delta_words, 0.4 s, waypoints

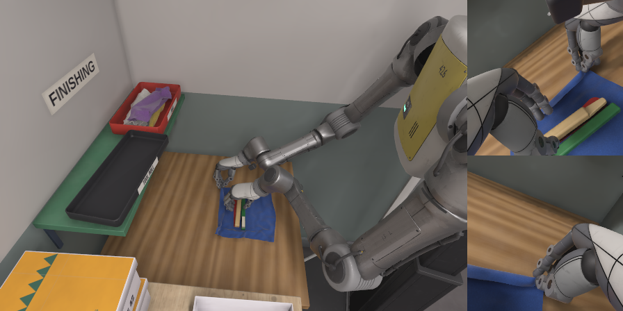R -14 856 771, -16 96 -23, -97 -11 21, 0, tips 18 49 132, 27 59 136, 6 54 133, -12 52 131. L 56 828 646, -5 100 5, 98 5 -17, 33, tips 15 -26 134, 25 -75 135, 7 -75 135, -11 -76 131. Base. Camera 885, 3 66 75, 100 -4 0

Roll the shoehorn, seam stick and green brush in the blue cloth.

R right 0t501514494i496486495m500498499r500500500 L left 2 up 1 near 1 open 2t500500500i500499500m500499500r500499500 B500500500
